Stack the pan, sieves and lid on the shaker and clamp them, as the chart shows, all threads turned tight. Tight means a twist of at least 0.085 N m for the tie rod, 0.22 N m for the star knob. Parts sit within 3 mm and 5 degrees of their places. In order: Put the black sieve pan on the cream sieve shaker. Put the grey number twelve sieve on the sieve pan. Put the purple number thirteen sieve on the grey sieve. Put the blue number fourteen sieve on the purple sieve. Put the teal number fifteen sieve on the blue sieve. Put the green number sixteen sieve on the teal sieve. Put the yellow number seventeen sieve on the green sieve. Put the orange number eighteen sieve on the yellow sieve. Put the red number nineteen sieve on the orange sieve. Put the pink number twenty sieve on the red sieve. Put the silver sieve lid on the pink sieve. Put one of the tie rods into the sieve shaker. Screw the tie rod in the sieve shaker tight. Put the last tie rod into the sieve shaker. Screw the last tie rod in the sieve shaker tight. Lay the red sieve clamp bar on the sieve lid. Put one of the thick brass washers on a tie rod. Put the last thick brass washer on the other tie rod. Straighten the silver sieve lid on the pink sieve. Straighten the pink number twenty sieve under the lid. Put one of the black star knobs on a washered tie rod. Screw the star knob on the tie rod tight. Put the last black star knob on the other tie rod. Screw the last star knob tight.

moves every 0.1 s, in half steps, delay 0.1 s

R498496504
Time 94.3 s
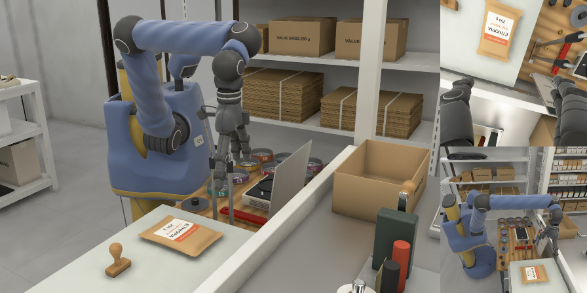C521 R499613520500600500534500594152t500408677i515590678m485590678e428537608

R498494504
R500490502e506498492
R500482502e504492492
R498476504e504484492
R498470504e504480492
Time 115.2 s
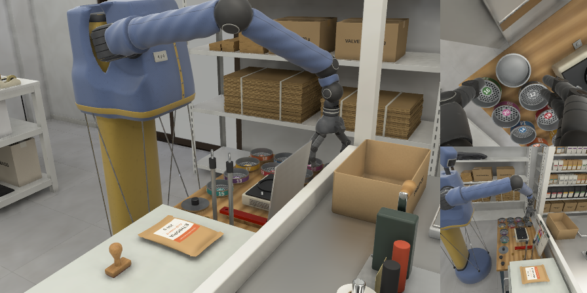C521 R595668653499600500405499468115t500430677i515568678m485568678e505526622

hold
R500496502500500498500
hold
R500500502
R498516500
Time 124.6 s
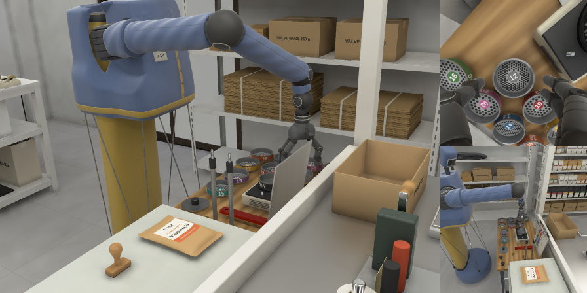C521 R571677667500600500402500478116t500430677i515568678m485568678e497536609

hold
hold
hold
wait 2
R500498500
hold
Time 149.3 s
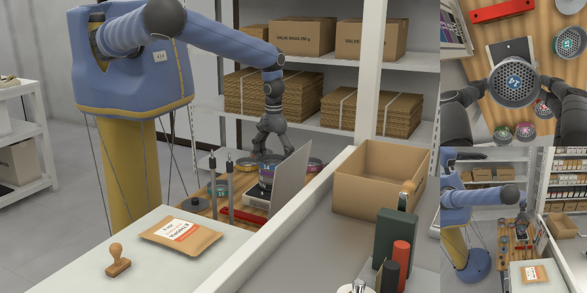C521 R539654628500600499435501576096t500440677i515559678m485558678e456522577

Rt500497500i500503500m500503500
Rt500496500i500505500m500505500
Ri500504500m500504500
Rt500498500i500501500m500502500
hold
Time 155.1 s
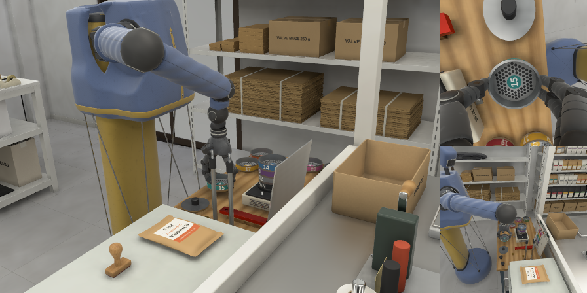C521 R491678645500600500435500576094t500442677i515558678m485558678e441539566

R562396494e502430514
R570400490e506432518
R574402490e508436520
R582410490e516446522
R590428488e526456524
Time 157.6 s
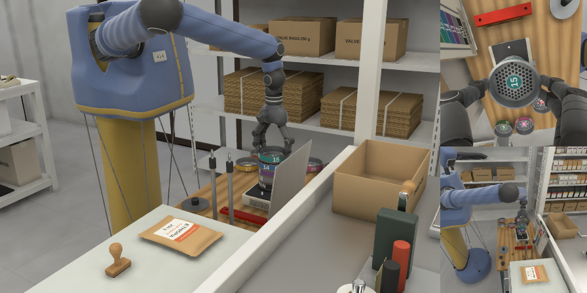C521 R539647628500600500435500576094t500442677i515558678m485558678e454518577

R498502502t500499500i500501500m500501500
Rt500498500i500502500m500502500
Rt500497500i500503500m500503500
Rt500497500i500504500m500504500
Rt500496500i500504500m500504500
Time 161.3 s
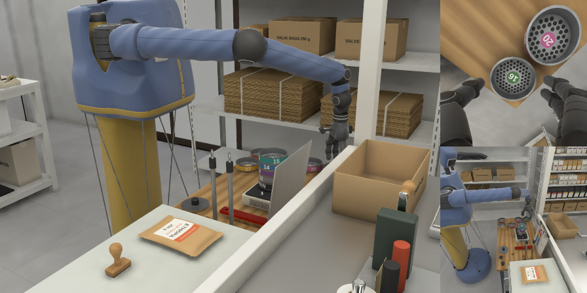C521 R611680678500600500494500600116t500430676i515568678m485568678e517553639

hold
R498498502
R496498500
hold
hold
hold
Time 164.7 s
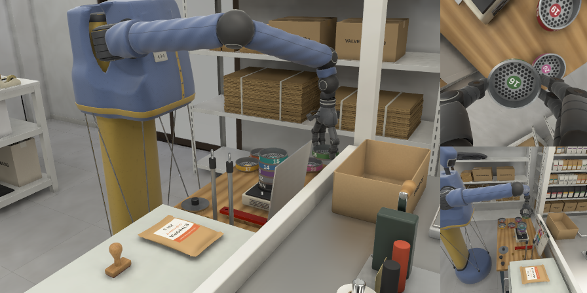C521 R593660667501600499476501597094t500441677i515558678m485558678e506537620

R416432446500476502500e434446430
R416432448500476502500e432448436
R416432446500474502500e428446440
R416432444500474504500e424446444
R416436444500474504500e422452446
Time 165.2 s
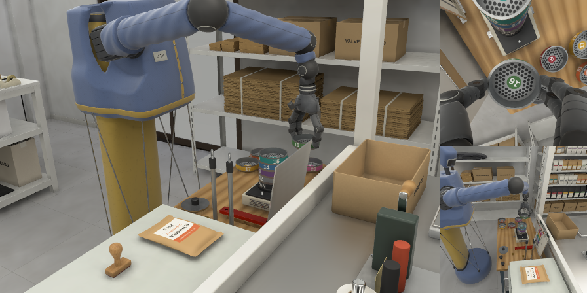C521 R571643651501600500454501589094t500441677i515558678m485558678e485520599

R414450446500474502500e420462446
R418466448500476502500e422476448
R436482458500482502500e440486462
R458490472500486502500
R480494488
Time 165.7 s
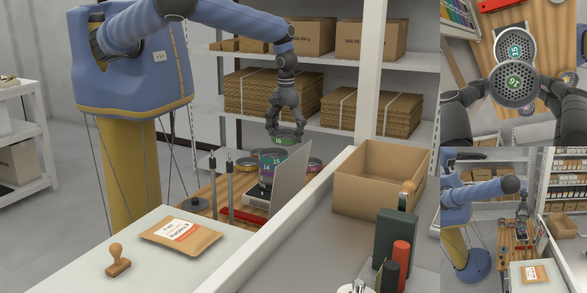C521 R551633638501600500436501577094t500441677i515558678m485558678e464510586

hold
hold
R498498504500500502500
hold
R496498500
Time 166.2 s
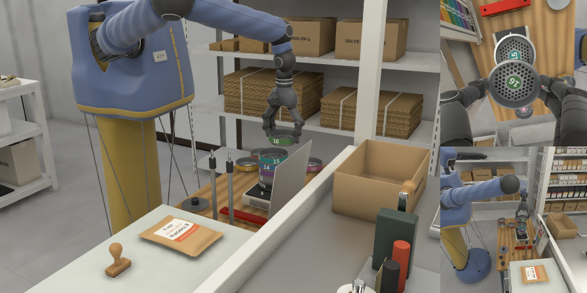C521 R549633637500600500435500576094t500441677i515558678m485558678e462510584

R488500492
R476504482
R462510470
R454516464
R464520472
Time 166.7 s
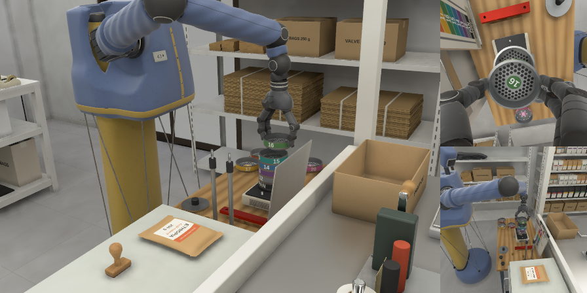C521 R543635631500600500435500576094t500441677i515558678m485558678e456511581

R482520486e486512488
R494522498
R498520504t500524498i500480499m500481499
R500512504t500508500i500493500m500493500
R498502502t500499500i500501500m500501500
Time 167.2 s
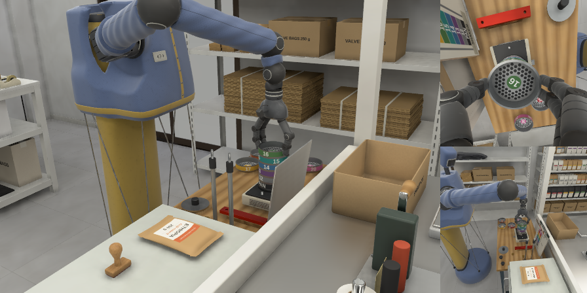C521 R539641628500600500435500576095t500441677i515558678m485558678e453514577

Rt500498500i500502500m500502500
Rt500498500i500503500m500503500
Rt500497500i500504500m500504500
R500498504t500496500i500504500m500505500
Ri500502500m500503500
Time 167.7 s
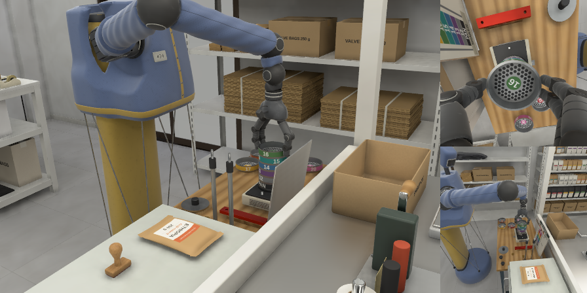C521 R539642628500600500435500576103t500437677i515562678m485562678e453515577

Rt500499500m500501500
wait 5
R500496504
R500496506
hold
hold
hold
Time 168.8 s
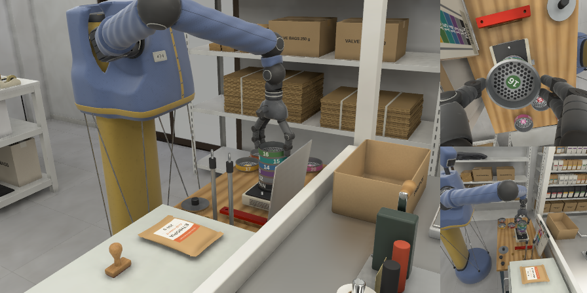C521 R539642628500600500435500576106t500435677i515564678m485564678e453515577

R498480504t500495500i500505500m500505500
R498460508
R494446524500502500500
R488444544500506500500e500468512
R482460576498508500500
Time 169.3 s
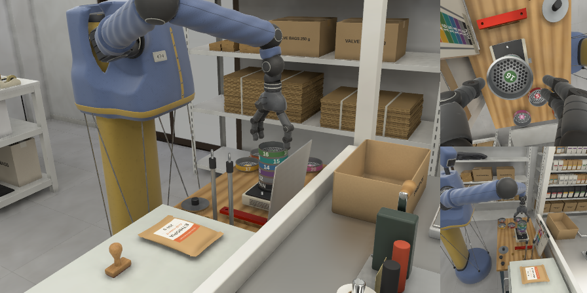C521 R538634631500600500436500577115t500431677i515568678m485568678e452511578

R474482604498510500500
R472500616500512502500
R472512616502514502500e550512526
R472536606502512500500e556522530
R472562598500510500500
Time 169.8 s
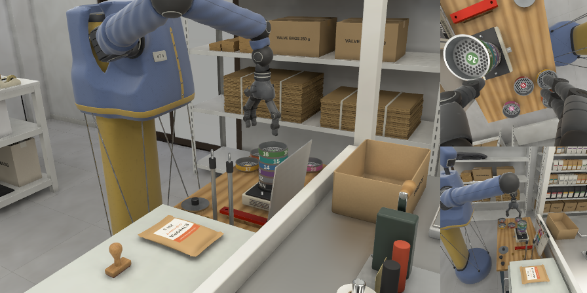C521 R531632659500600499445501583116t500430677i515568678m485568678e461508585

R474578590500510500500
R478582586502510500500
R478584584502508500500
R478582584500508500500e568570540
R478582584500508500500e566570544
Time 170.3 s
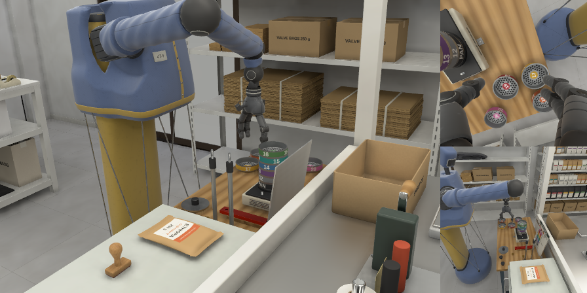C521 R525655683500600499453500588116t500430677i515568678m485568678e480522594

R480580580502508498500e558570544
R482570566502508498500
R486556548
R492538530500502500500
R496524518500502500500
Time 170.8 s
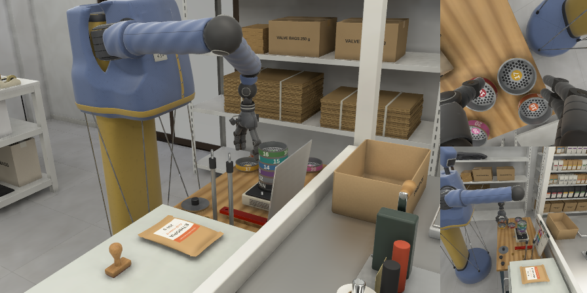C521 R520674700500600500458500591116t500430677i515568678m485568678e496539607

R498526510
R498532506
R498522502
hold
hold
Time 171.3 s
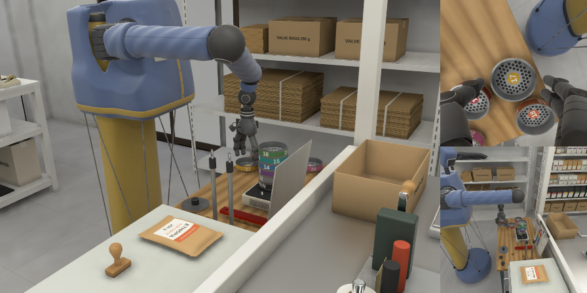C521 R520681701500600500459500591116t500430677i515568678m485568678e498546609

hold
R500510502
R500522502
R498526502e502518502
R498522502
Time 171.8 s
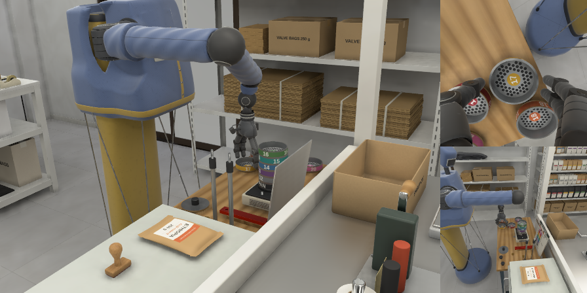C521 R520684701500600500459500591116t500430677i515568678m485568678e499548608

R498512502
hold
R500498502
Rt500508500i500496500m500496500
Rt500515500i500488500m500488500
hold
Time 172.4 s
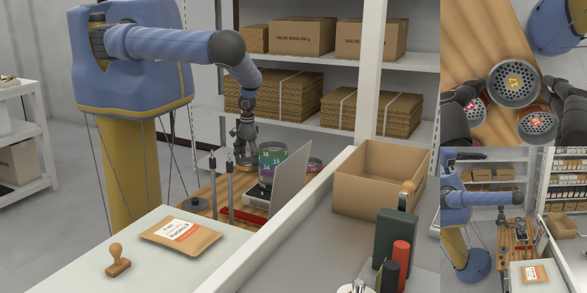C521 R520686701500600500459500591110t500434677i515566678m485567678e499550609

Rt500504500i500489500m500488500
Ri500495500m500497500
Rt500515500i500486500m500488500
Rt500530497i500479499m500480499
Rt500531497i500478499m500479499
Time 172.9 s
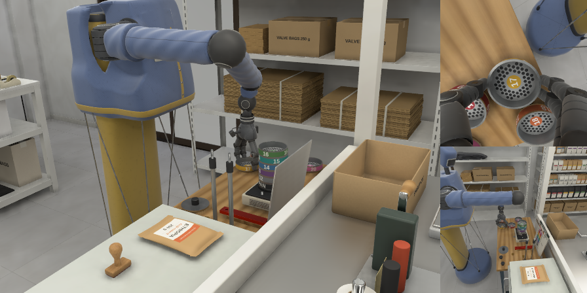C521 R520686701500600500459500591096t500440677i515558678m485558678e499550609

Rt500535495i500472498m500474498
Ri500472497m500473497
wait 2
R500480502
R500456500t500533496i500473498m500475498
R504430490
R512410474500498500500e468430470
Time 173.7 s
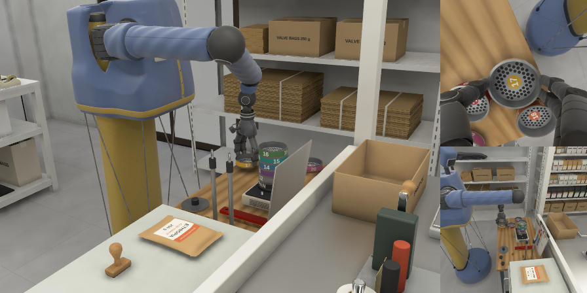C521 R520680701500600500459500591094t500441677i515558678m485557678e498547608

R524406452500494500500e454420460
R532410432500490500500e442424452
R536414422500490500500e436432450
R538414420500490502500e436436454
R536416422500490502500e438440462
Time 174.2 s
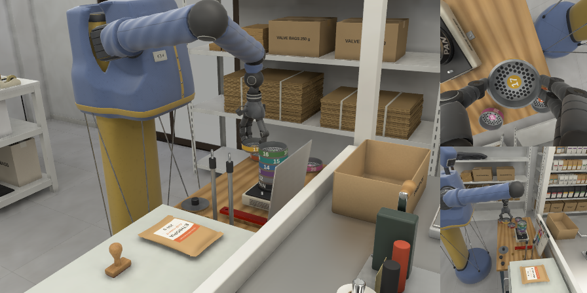C521 R528656684500600500453500588094t500441677i515558678m485557678e486527598

R536416422498490500500e440442468
R536416422498490500500e442446472
R538418422500490500500e446450476
R540426416500488500500e450456480
R542438410498488500500
